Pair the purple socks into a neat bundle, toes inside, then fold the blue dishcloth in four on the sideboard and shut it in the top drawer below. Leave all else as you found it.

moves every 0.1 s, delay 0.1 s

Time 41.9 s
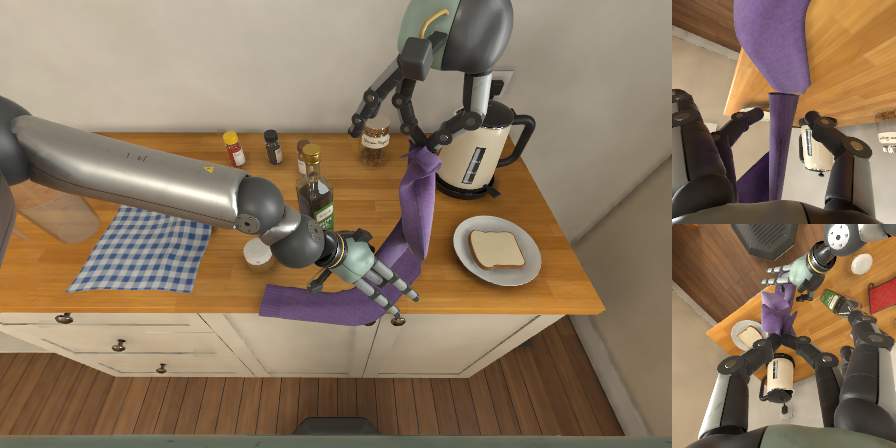C553 R526555323500600500412500548000t500488646i523578645m500504647r477578645e585479273 L521634329560574530455500589046t500533645i523400631m500469647r477401632e408551316 E500552

Lt500494500m500506500
Lt500495500m500506500
Lt500495500m500506500
Lt500494500m500506500
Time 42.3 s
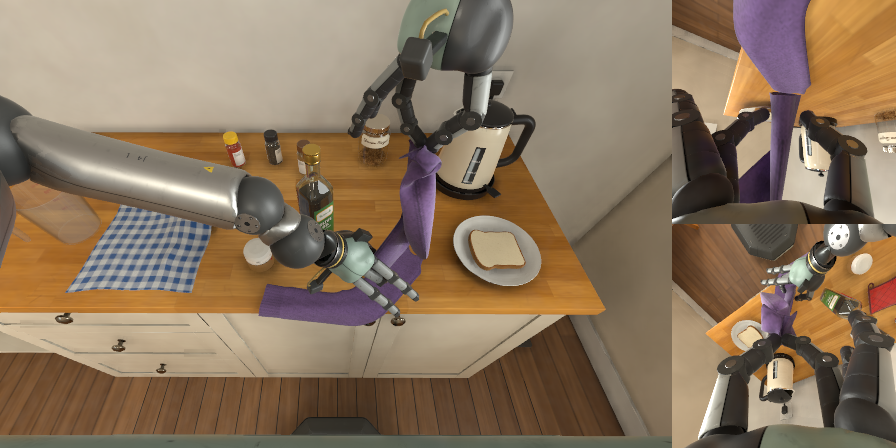C553 R526555323500600500412500548000t500488646i523578645m500504647r477578645e585479272 L521634329560574530455500589034t500527645i523400632m500476647r477401632e408551315 E500552

Lt500495500m500506500
Lt500495500m500506500
Lt500495500m500506500
Lt500495500m500506500
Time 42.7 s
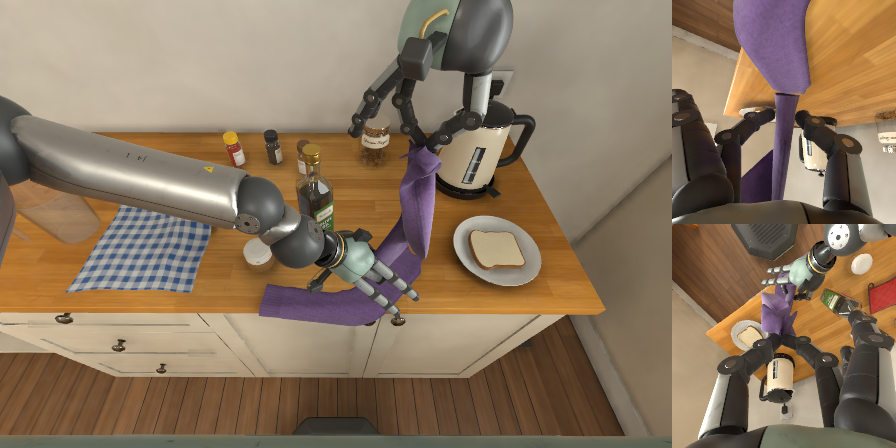C553 R526555323500600500412500548000t500488646i523578645m500504647r477578645e585479272 L521634329560574530455500589021t500522645i523400632m500483647r477401632e408551316 E500552

Lt500495500m500506500
Lt500495500m500506500
Lt500495500m500506500
Lt500495500m500506500
